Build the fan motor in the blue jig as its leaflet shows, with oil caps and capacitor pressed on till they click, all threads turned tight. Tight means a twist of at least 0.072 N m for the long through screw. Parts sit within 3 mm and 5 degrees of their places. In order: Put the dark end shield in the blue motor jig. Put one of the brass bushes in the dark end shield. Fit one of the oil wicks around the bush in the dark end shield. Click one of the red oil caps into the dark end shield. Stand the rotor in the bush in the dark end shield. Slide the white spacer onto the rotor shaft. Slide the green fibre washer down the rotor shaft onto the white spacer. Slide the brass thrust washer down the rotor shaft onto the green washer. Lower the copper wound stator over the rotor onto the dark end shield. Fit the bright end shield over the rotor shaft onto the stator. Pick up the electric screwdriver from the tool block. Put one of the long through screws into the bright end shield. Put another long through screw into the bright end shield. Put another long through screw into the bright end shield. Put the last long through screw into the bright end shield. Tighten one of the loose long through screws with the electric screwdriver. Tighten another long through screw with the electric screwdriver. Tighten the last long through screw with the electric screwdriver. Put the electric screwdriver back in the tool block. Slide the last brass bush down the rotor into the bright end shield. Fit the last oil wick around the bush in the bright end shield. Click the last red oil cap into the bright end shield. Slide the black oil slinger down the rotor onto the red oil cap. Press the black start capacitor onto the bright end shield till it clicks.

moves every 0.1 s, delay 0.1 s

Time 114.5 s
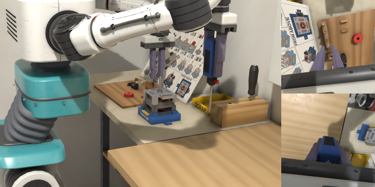C518 R553585557500600500459500591042e527530488 L519627682500600500409500458021e447551702

hold
hold
L500500500500500500479
hold
hold
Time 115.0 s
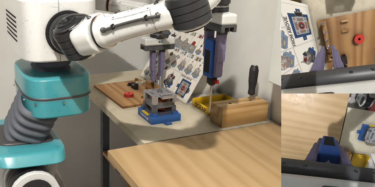C518 R553585557500600500459500591042e527530488 L519628682500600500409500458021e447552701

hold
hold
hold
L500491500
L500479500
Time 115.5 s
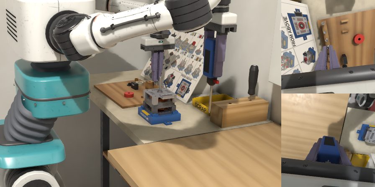C518 R553585557500600500459500591042e527530488 L519628682500600500409500458008e447552701

L500466499
L500459495
L503464481
L506475465
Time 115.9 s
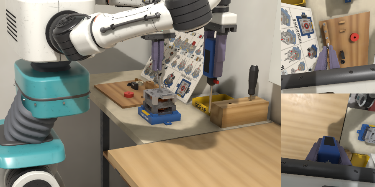C518 R553585557500600500459500591042e527530488 L519615681500600500409500458008e446547701

L508486456
L508492452e521490485
L509494451
L509494450
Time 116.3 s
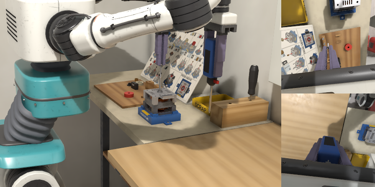C518 R553585557500600500459500591042e527530488 L522607663500600500409500458008e455542696

L509494450
L509494451
L508494452
L508494452
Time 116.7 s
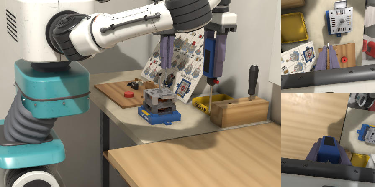C518 R553585557500600500459500591042e527530488 L526604641499600501409500457008e466540686

L509494452
L508496455
L506504468
L503510482
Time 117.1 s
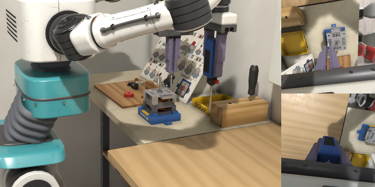C518 R553585557500600500459500591042e527530488 L529602620499600501409500458008e476538672

L501508493
L500503499
hold
hold
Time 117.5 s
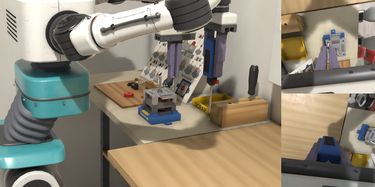C518 R553585557500600500459500591042e527530488 L530605615500600500409500458008e478539669

L500503500
L500507500
L500508500
L500506500
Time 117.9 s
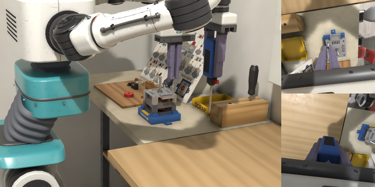C518 R553585557500600500459500591042e527530488 L530607615500600500409500458008e478540669

L500504500
hold
hold
hold
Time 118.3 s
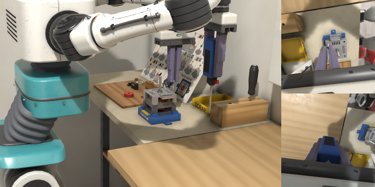C518 R553585557500600500459500591042e527530488 L530609615500600500409500458008e478541669

L499507500
L499515500
L500520500
L500520500
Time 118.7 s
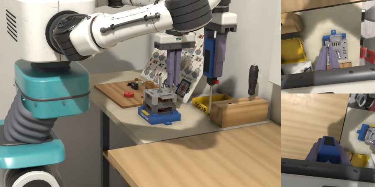C518 R553585557500600500459500591042e527530488 L530613615500600500409500458008e478543670

L499515500
L499510500
L500505500
hold
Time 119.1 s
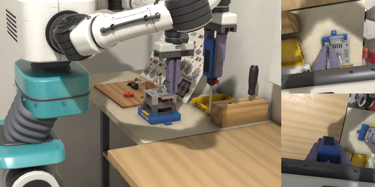C518 R553585557500600500459500591042e527530488 L530619615500600500409500458008e479546670

hold
L500501500500500500510
L500501500500500500507
hold
L500500500
hold
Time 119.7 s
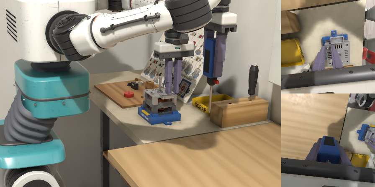C518 R553585557500600500459500591042e527530488 L530619615500600500409500458018e479547670

hold
hold
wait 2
L500489500
L499479503
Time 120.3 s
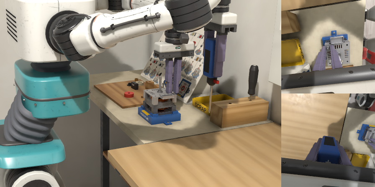C518 R553585557500600500459500591042e527530488 L530619615500600500409500458015e479546670

L497478518
L495484534500500500506
L494496545e479496529
L493507550e477501530
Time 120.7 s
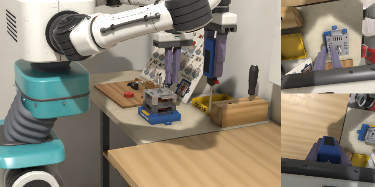C518 R553585557500600500459500591042e527530488 L529611623500600500409500458015e475542675

L492512552
L492513553
L493513553
L493512553
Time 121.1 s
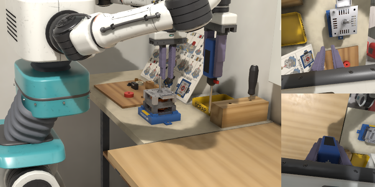C518 R553585557500600500459500591042e527530488 L526615646500600500409500458021e464545689

L492512552
L493511550
L494509540
L496506528
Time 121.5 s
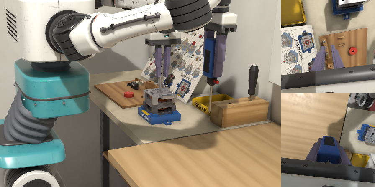C518 R553585557500600500459500591042e527530488 L523620669500600500409500458021e454548697

L498503514
hold
L500500500
hold
L500501500
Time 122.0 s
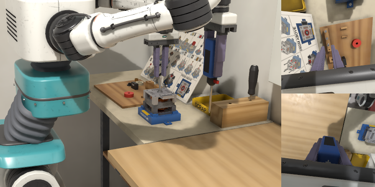C518 R553585557500600500459500591042e527530488 L522622676500600500409500458021e451549699

L499507500
L498514499
L499515499
L499512500
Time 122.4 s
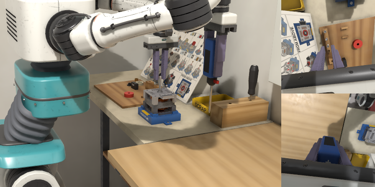C518 R553585557500600500459500591042e527530488 L522626676500600500409500458021e451551699

L500506500
hold
hold
L500500500500500500479
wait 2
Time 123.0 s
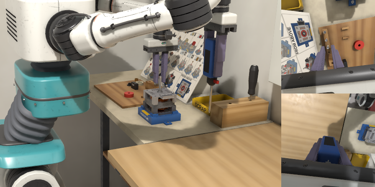C518 R553585557500600500459500591042e527530488 L522628676500600500409500458021e451552699

hold
hold
hold
L500491500
L500480500
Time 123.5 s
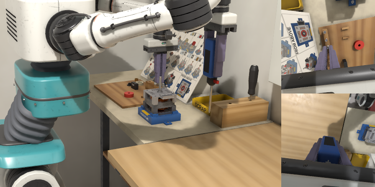C518 R553585557500600500459500591042e527530488 L522628676500600500409500458008e451552699

L500467500e497482500
L500460496
L500465482
L501475467
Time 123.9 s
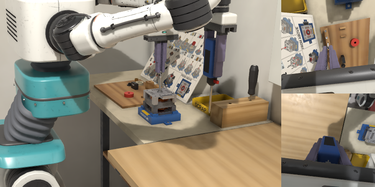C518 R553585557500600500459500591042e527530488 L522618676500600500409501458008e450546699

L502486457
L503493453
L502496451
L502496451
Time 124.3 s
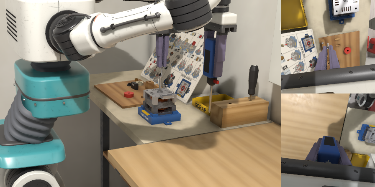C518 R553585557500600500459500591042e527530488 L522608658500600501409500458008e457542694

L502496452
L502496456
L502496465
L501497476e509493488
